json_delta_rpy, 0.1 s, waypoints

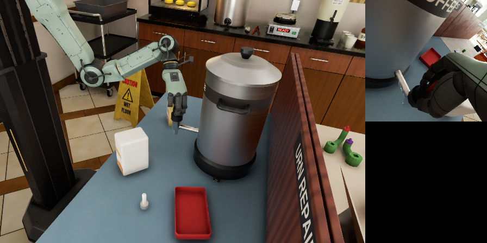R 623 89 191, 0 0 -100, 57 -82 0, 29, tips 19 32 148, 31 80 150, 8 80 149, -14 50 71. Camera 902 -739 726, -24 79 -56, 94 34 7

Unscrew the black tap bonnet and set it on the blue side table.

{"arm": {"position": {"x": 0.6, "y": 0.1, "z": 1.0}, "rotation": {"roll": 0.0, "pitch": 0.0, "yaw": 5.2}, "grip": 0.12, "thumb": {"thumb_x": 5.2, "thumb_y": 39.2, "thumb_z": -15.1}, "index": {"index_x": -3.0, "index_y": -19.9, "index_z": -6.2}, "middle": {"middle_x": -1.2, "middle_y": -18.2, "middle_z": -7.2}, "ring": {"ring_x": 0.0, "ring_y": 0.5, "ring_z": -1.6}}}
